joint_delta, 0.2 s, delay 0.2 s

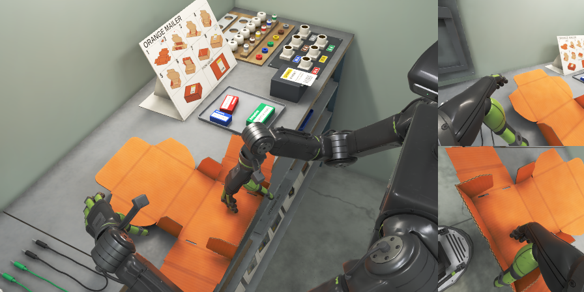R joints 38 13 -43 102 34 -109 22, 417 -55 857, -38 -20 -90, 79 43 -43, 93, tips 16 -14 122, 20 93 127, 4 96 125, -12 94 122, -27 95 107. L joints 44 30 -17 75 72 -62 7, 633 202 966, 6 -65 -76, -97 13 -19, 96, tips 15 25 115, 21 -119 115, 4 -120 116, -12 -119 114, -28 -115 94. Torso joints 424. Base. Camera 119 696 1797, 34 -66 -67, -89 -46 0

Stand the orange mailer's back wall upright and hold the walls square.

R496499494486501500496501t499504501i501506499m500502500r500500500l500500500 L527492492462482445655500t500496503i500501501m500500501r499503502l500502502 B500500500
